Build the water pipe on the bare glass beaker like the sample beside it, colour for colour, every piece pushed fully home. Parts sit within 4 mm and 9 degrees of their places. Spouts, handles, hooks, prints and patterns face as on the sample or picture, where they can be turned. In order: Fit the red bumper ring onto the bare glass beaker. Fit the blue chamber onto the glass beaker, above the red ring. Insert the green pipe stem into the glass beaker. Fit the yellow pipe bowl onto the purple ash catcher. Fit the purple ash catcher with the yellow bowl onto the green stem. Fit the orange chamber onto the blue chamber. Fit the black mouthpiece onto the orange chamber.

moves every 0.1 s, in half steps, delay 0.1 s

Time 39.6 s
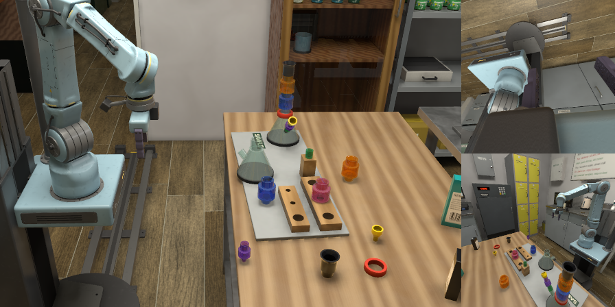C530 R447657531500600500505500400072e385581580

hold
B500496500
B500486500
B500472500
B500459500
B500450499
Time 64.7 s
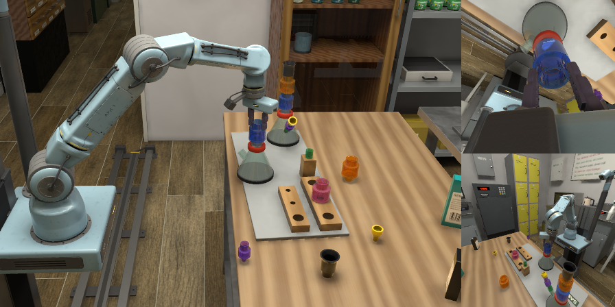C530 R521673590502600500579498438037e449608552

R499504498
R500500500
R496498502
R495498504
R495498504
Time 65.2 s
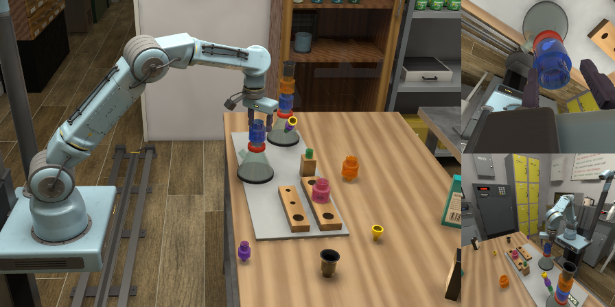C530 R520674590501600500579499438054e449607552

hold
hold
hold
R500482500
R502464499
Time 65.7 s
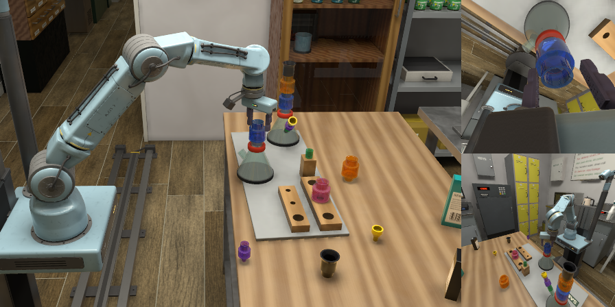C530 R520672591501600500579499438054e448607552

R508456498
R521458497500500500485
R547470492
R573484486502500499500
R590508485508506494500
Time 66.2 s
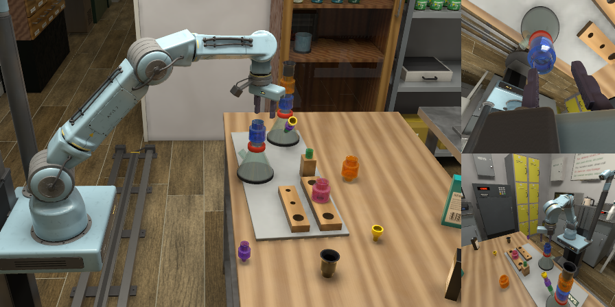C530 R530662589501600500579499438039e455614554

R593530486516510486500
R589550487520512482500
R582566491522514481500
R573574495522516481500
R564576495520516482500
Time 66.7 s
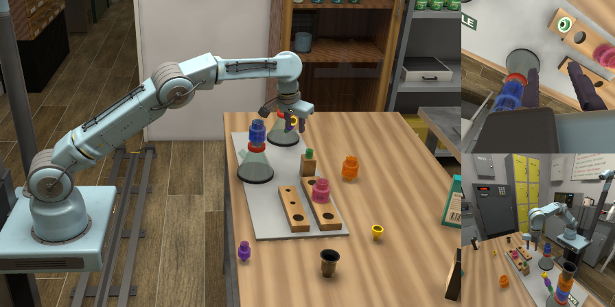C530 R553677586517597516571499430039e467627550

R549560497516510486500
R536540501509506491500
R521518502
hold
hold
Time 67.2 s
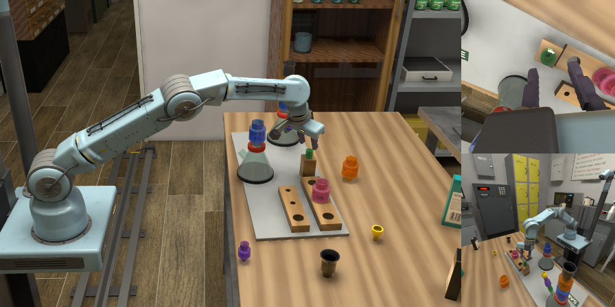C530 R561686586525594523567500426039e471632548

R501510502
R504522505502500499500
R508536507
R512542508
R511536506
